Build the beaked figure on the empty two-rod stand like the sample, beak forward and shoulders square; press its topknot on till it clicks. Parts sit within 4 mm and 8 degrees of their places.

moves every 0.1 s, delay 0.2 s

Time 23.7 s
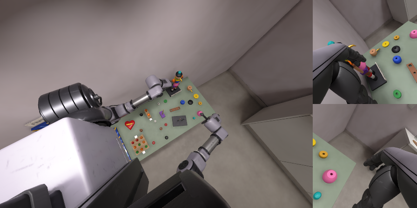C572 R606710285501600499586500551096t515488623i526605624m505606625r484606622l460602603e538634211 L518688339500600500414500448096t515512623i526395624m505394625r484394622l460398603e433650279 E559572

hold
Rm500498500
Rm500481499r501490501l500498501
Rm500456485r504458494l505476507
Rm500445462r505437467l511447495
Ri500499500m500459456r503450447l512440467
Rm500483469r501478457l507462454
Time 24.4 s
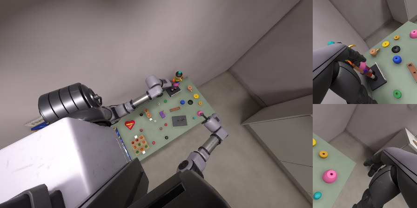C572 R606710285501600499586500551086t515488623i526605624m505572617r487576620l464587609e538634211 L518688339500600500414500448096t515512623i526395624m505394625r484394622l460398603e433650278 E559572

Rr500496480l501490466
Ri500501500m500499494r500499493l499502485
Rm500500496r500500495l500501494
R503500498501501498500m500500497 L497497498501501502500
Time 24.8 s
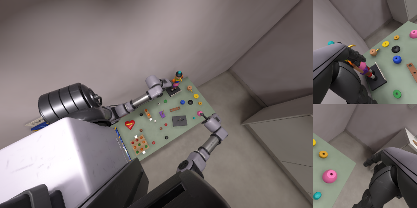C572 R606710285501600499586500551071t515488623i526604625m505544578r489539571l473537564e538634211 L518688339500600500414500448096t515512623i526395624m505394625r484394622l460398603e433650279 E559572

R508499495502504496500 L492493495501502504500
R514498491503507493500l500500499 L485488490502502508500
R520497488505508489500 L477482487503503511500
R523495485507509487500 L472478484503503513500
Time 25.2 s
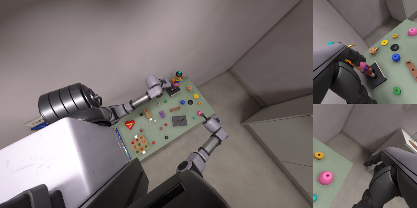C572 R608709284505600501588495548072t515488623i526605625m505544575r489540566l473537560e537635210 L515686338495600501414497450096t515512623i526395624m505394625r484394622l460398603e433650278 E559572

R523492485508509486500 L468476484503503514500
R523489485509508485500 L467475483502502514500
R521488485510506485500 L466477484501501513500
R519486485512504485500 L465477484500500512500
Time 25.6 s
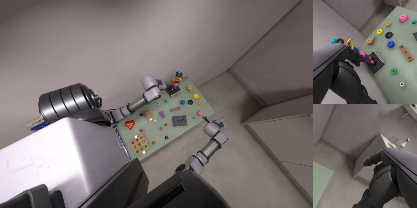C572 R619706278525596510590473534072t515488623i526605625m505544575r489540566l473538560e535638206 L502676331477597507413483453096t515512623i526395624m505394625r484394622l460398603e431650272 E559572

R516484487512502486500 L468478484499499511500
R513482487512500486500 L473481486499499510500
R510480487513498486500 L480487489499499507500
R504480488514495487500 L487492493499500505500
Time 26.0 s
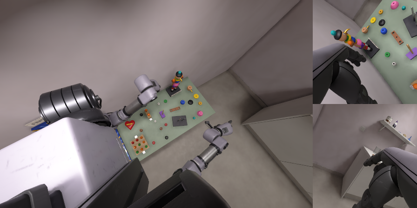C572 R628699273545586525583449523072t515488623i526605625m505544575r489540566l473538560e532642200 L487666324462592507417469453096t515512623i526395624m505394625r484394622l460398603e430650267 E559572

R500480489513493489500
R495482490512490492500 L499499500
R490484491511487494500
R487487491509487495500e489506483
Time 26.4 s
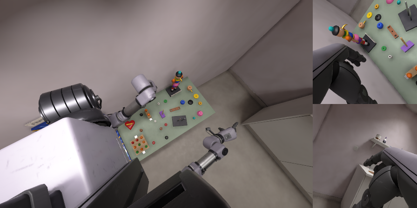C572 R630690269556570545571432518072t515488623i526605625m505544575r489540566l473538560e527645194 L483663322457590506419464453096t515512623i526395624m505394625r484394622l460398603e431650265 E559572

R488491493505490498500e484505496
R489495496503492501500
R491497495502493502500
R491498493502493502500
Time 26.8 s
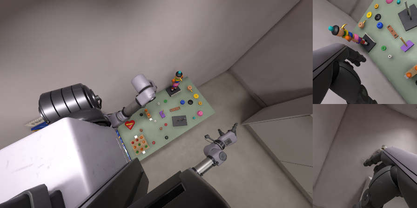C572 R624685266550562561564426522072t515488623i526605625m505544575r489540566l473538560e522648187 L482663322456590506419464453096t515512623i526395624m505394625r484394622l460398603e431650265 E559572

R485498491501490503500
R478501487500487506500
R474505482498486510500
R474508479495488513500
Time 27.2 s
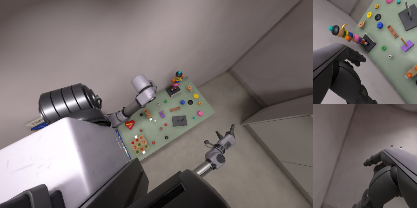C572 R618685263538562569563429530072t515488623i526605625m505544575r489540566l473538560e519649183 L482663322456590506419464453096t515512623i526395624m505394625r484394622l460398603e431650265 E559572

R475509475492490515500
R477510474491493515500
R480511472490497515500
R481511470489499515500
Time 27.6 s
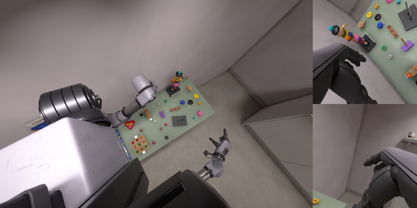C572 R606689253512574567570446547072t515488623i526605625m505544575r489540566l473538560e513651175 L482663322456590506419464453096t515512623i526395624m505394625r484394622l460398603e431650265 E559572

R483509469489502515500
R487507469489504514500
R488506468488506514500
R489504467488508513500
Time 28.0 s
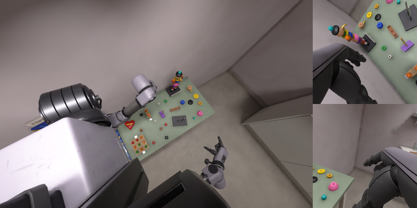C572 R597693239495584554579471553072t515488623i526605625m505544575r489540566l473538560e508651167 L482663322456590506419464453096t515512623i526395624m505394625r484394622l460398603e431650265 E559572

R491502468489510510500
R492501470489510509500
R494500474491509507500
R497499481493507505500
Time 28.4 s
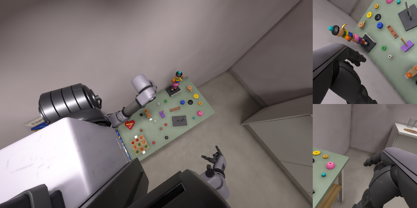C572 R592695224486591540589495545072t515488623i526605625m505544575r489540566l473538560e504650161 L482663322456590506419464453096t515512623i526395624m505394625r484394622l460398603e431650265 E559572

R498500489495505503500
R499500496
hold
hold
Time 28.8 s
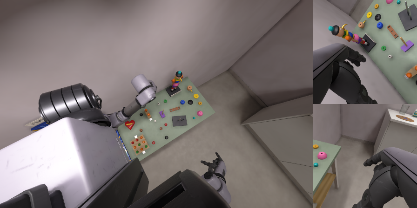C572 R591695216483593533593504536072t515488623i526605625m505544575r489540566l473538560e502650158 L482663322456590506419464453096t515512623i526395624m505394625r484394622l460398603e431650265 E559572

hold
B499498503
B495492512
B491484524
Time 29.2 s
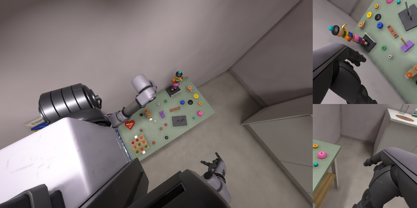C572 R591695216483593533593504537072t515488623i526605625m505544575r489540566l473538560e502650158 L482663322456590506420464453096t515512623i526395624m505394625r484394622l460398603e431650265 E559572

B486475536
B483468547
B480461557
B477456564
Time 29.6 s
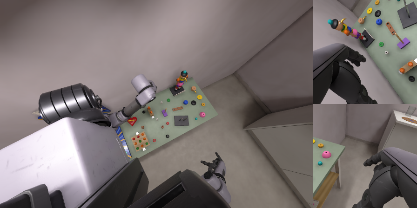C572 R587695214483593532593504537072t515488623i526605625m505544575r489540566l473538560e498650156 L478663318456590505420464452096t515512623i526395624m505394625r484394622l460398603e428650264 E559572

B475452569
B474449575
B474448576
B474447577
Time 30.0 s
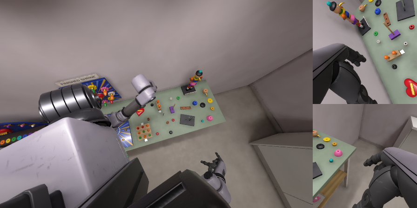C572 R590697216482593532592504538072t515488623i526605625m505544575r489540566l473538560e501651159 L480665320456590505420464452096t515512623i526395624m505394625r484394622l460398603e430651266 E559572

B475450573
B476452570
B478456564
B481463554
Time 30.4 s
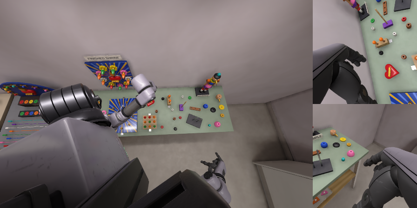C572 R591694217482593532592504538072t515488623i526605625m505544575r489540566l473538560e502649159 L481662320457590505420464451096t515512623i526395624m505394625r484394622l460398603e431649266 E559572

B483468548
B487476536
B491484525
B495492512
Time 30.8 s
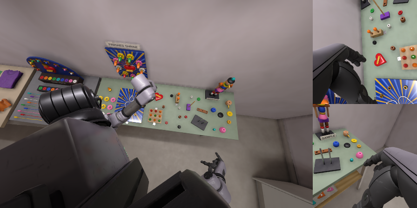C572 R590695216483593532593504537072t515488623i526605625m505544575r489540566l473538560e500649159 L481663321457590506419464453096t515512623i526395624m505394625r484394622l460398603e430649267 E559572

B499499506
B502504510
B504507520
B506510531
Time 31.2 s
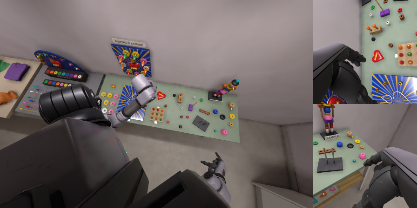C573 R591696214483593532593504537072t515488623i526605625m505544575r489540566l473538560e502651156 L482664320456590506420464453096t515512623i526395624m505394625r484394622l460398603e431651263 E559572

B507514542
B509517551
B510519558
B511521566
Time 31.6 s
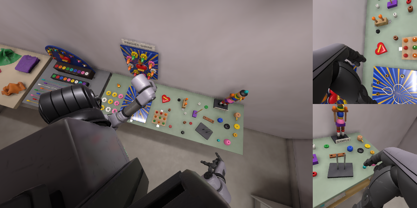C572 R590694220483593532593504537072t515488623i526605625m505544575r489540566l473538560e500649159 L480663324456590506420464452096t515512623i526395624m505394625r484394622l460398603e430649267 E559572

B512523571
B512525574
B513526576
B513526578
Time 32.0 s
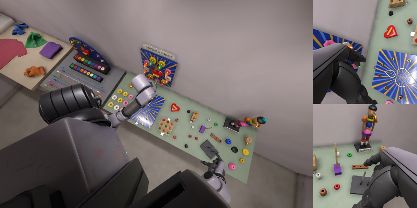C571 R594696223482593532592504539072t515488623i526605625m505544575r489540566l473538560e504650161 L483664326456590505420464451096t515512623i526395624m505394625r484394622l460398603e434650268 E559572

B513525578
B512525577
L500500500 B512524573
B512524570
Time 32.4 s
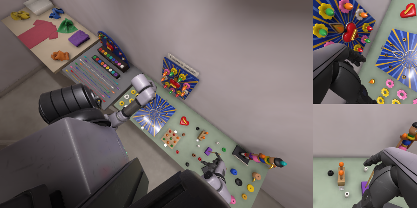C572 R589697220482593532592504538072t515488623i526605625m505544575r489540566l473538560e500651158 L479665323456590505420464452096t515512623i526395624m505394625r484394622l460398603e429651266 E559572

B511521564
B510519557
B508516548
B507513539
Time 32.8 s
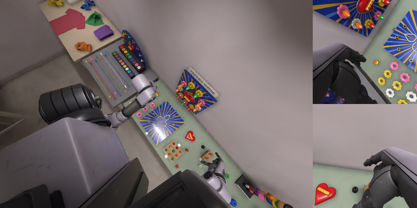C572 R592692217483593532592504538072t515488623i526605625m505544575r489540566l473538560e503647156 L482660321457590505420464452096t515512623i526395624m505394625r484394622l460398603e432647263 E559572

B505509529
B503506519
B502503509
hold
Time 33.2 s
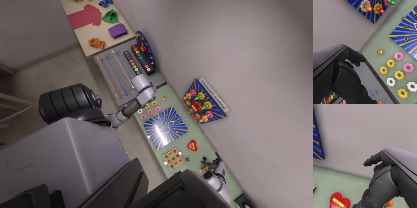C572 R590695220483593532593504536072t515488623i526605625m505544575r489540566l473538560e501650162 L482663326457590506419464453096t515512623i526395624m505394625r484394622l460398603e431650269 E559572

hold
hold
hold
hold
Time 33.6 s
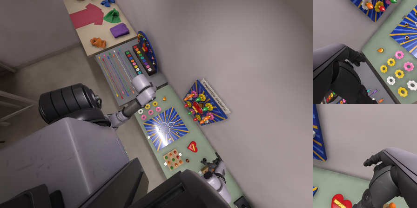C572 R586696218483593533594504535072t515488623i526605625m505544575r489540566l473538560e497651161 L479664325456590506419464454096t515512623i526395624m505394625r484394622l460398603e427651269 E559572

hold
E490538
E468535
E438530
E407523
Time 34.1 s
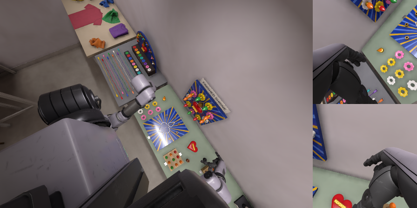C572 R586696219483593533593504536072t515488623i526605625m505544575r489540566l473538560e497651161 L479664325456590506419464453096t515512623i526395624m505394625r484394622l460398603e427651268 E558572

E380516
E360508
E348500
E343492
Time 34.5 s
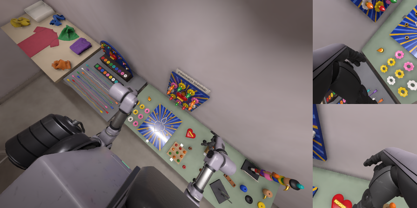C572 R591696251473593525575504566072t515488623i526605625m505544575r489540566l473538560e528651166 L454664313457590491440464428096t515512623i526395624m505394625r484394622l460398603e424651242 E535572

E346486
E359481
E380482
E408485
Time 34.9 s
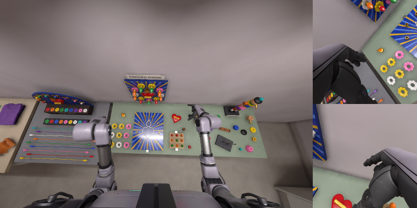C571 R568695301463593503518504598072t515488623i526605625m505544575r489540566l473538560e571650194 L421663264472590466497464407096t515512623i526395624m505394625r484394622l460398603e442650190 E496570

E441490
hold
hold
hold
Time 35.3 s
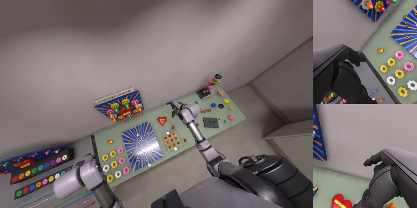C566 R528696322466593486473504596072t515488623i526605625m505544575r489540566l473538560e577651228 L412665224490590457539464415096t515512623i526395624m505394625r484394622l460398603e464651167 E474566

hold
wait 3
R500502500 L500502500
R500506500e500506500 L500506500e500506500
R500512500e500514500 L500512500e500514501
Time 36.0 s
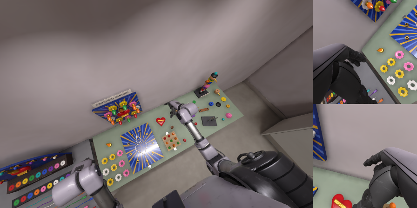C566 R524697323467593485469504595072t515488623i526605625m505544575r489540566l473538560e577651231 L413665220492590457542464417096t515512623i526395624m505394625r484394622l460398603e467651166 E472566

R500518500e500519500 L500518500e500520501
R500523500e500521500 L500523500e501520499
R500525500e499521500 L500525500e502520497
R500524500e499521500 L500525500e501520497
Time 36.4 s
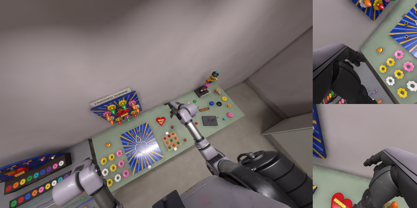C566 R521700323466593485469504595072t515488623i526605625m505544575r489540566l473538560e574655231 L410668222491590457542464417096t515512623i526395624m505394625r484394622l460398603e463654166 E472566

R500522500e500521500 L500522500e501520499
R500521500e500520500 L500520500e500520500
R500519500e500520500 L500518500e500520500
R500519500e500520500 L500519500e500520500
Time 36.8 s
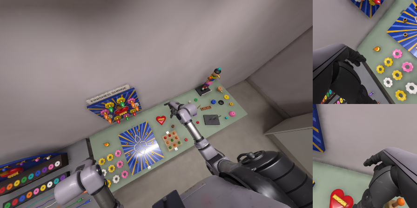C566 R529699327467593485468504595072t515488623i526605625m505544575r489540566l473538560e582652235 L418667224492590457543464417096t515512623i526395624m505394625r484394622l460398603e472652169 E472566

R500520500e500520500 L500520500e500520500
R500520500e500520500 L500521500e500520500
R500519500e500520500 L500520500e500520500
R500519500e500520500 L500519500e499520500
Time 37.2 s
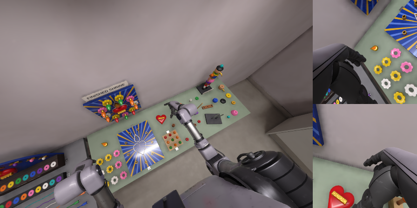C566 R524698322467593484468504595072t515488623i526605625m505544575r489540566l473538560e578651231 L414666219492590457543464417096t515512623i526395624m505394625r484394622l460398603e469651164 E472566

R500519500e500520500 L500519500e499520500
R500519500e500520500 L500519500e500520500
R500520500e500520500 L500520500e500520500
R500518500e501520500 L500517500e499521501
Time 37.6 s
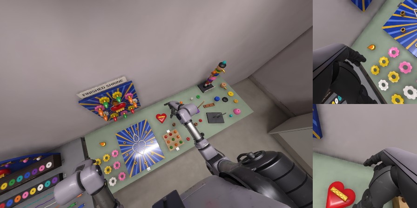C566 R525700323467593485468504595072t515488623i526605625m505544575r489540566l473538560e579653232 L414668220492590457543464417096t515512623i526395624m505394625r484394622l460398603e469652165 E472566

R500513500e501519500 L500512500e498520504
R500506500e501511500 L500506500e498512503
hold
hold
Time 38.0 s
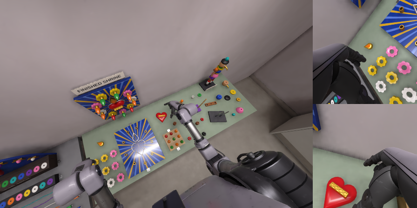C566 R527698324466593485469504595072t515488623i526605625m505544575r489540566l473538560e580653232 L416666222492590457542464417096t515512623i526395624m505394625r484394622l460398603e470653167 E472566

hold
hold
R500490500t500501500i500499500
R501481500500502500500t500504501i500496501
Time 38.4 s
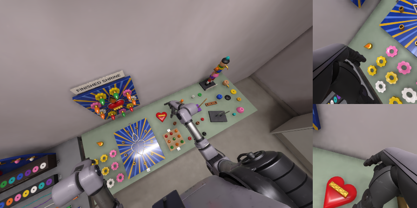C566 R527697324467593485469504595072t515488623i526605625m505544575r489540566l473538560e580652232 L416665222492590457542464417096t515512623i526395624m505394625r484394622l460398603e469652167 E472566

R505482499500508500500t500507501i499493501
R507488497500515500500t500509501i499491501
R509492496500518500500t500510500i499490500
R511495496500518500500t500510500i499490500
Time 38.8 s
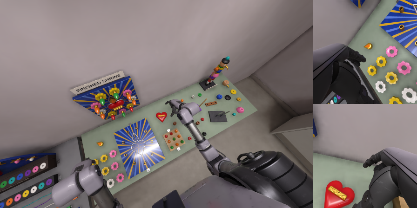C566 R529690324465593488477504597063t515493624i525599626m505544575r489540566l473538560e581652230 L416665222492590457542464417096t515512623i526395624m505394625r484394622l460398603e469652167 E472566

R513497497500518500500t500511500i499490500
R513499496500518500500t500511500i499490500
R512499496500518500500t500511500i499489500
R512500496500518500500t500505500i500496500
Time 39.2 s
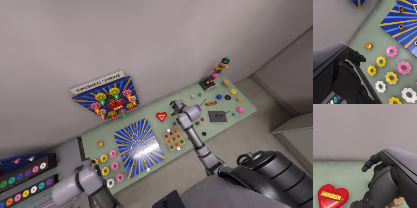C566 R534688322463593498505504600043t515506624i524586626m505544575r489540566l473538560e578651223 L416665222492590457542464417096t515512623i526395624m505394625r484394622l460398603e470652167 E472566

R513500497500518500500t501522497i498480496m500500497r500501498l500500498
R513501497500518500500t500499500i500498500m500500499r500501500l500500499
R513501498500518499500t500498500i500501500m500500501l500500501
R512501499500518499500t499494501r500500501l500500501
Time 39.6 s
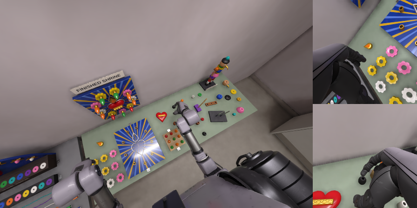C566 R539688321463593508532504595019t516523623i523570624m505544573r489540565l473538559e575651217 L416665222492590457542464417096t515512623i526395624m505394625r484394622l460398603e470652167 E472566

R510501503500518500500m500500501
R509501507500519500500
R507500510500519500500
R505501510500518500500
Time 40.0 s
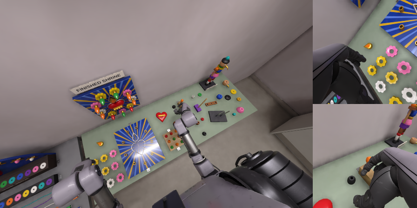C566 R544688322467593518557504582028t515517624i523576625m505544575r489540566l473538559e571651214 L416665222492590457542464417096t515512623i526395624m505394625r484394622l460398603e470652167 E472566

R502504510500518500500
R499507509500518500500
R497509509499518500500
R496509509499518499500
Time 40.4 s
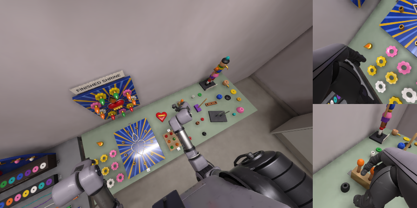C566 R546689327473593526577505563027t515518624i523576625m505544575r489540566l473538559e565652219 L416665222492590457542464417096t515512623i526395624m505394625r484394622l460398603e470652167 E472566

R495509508500518499500
R495510507500518500500
R494510507500518500500
R494509508500518500500
